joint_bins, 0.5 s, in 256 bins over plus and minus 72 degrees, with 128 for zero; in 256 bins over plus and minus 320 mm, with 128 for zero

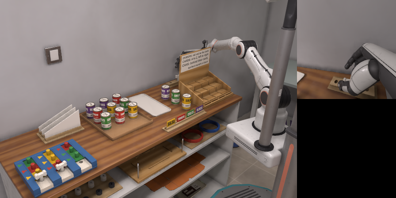R joints 12 57 50 42 78 -60, 845 86 127, -18 72 -67, 96 29 5, 28, tips 21 32 177, 22 101 179, 9 62 105, -14 57 94, -30 55 85. Torso joints 479. Base. Camera -838 1124 820, 82 -38 -44, -42 -91 0

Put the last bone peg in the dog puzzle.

127 134 127 134 123 124 52 128 128 128 128 128 128 128 128 128 128 128 128 128 128 128 128 128 128 128
